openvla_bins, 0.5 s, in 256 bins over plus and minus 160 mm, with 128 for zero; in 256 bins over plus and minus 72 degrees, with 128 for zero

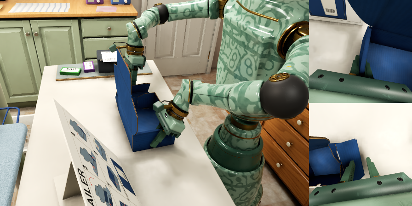R -94 -85 1038, -13 90 41, -33 -43 84, 35. L -3 128 835, -54 77 33, -31 -55 77, 9. Base. Camera 606, 6 -82 -57

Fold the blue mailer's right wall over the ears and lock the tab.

134 130 100 120 117 142 175 128 128 128 128 128 128 1 128 128 128
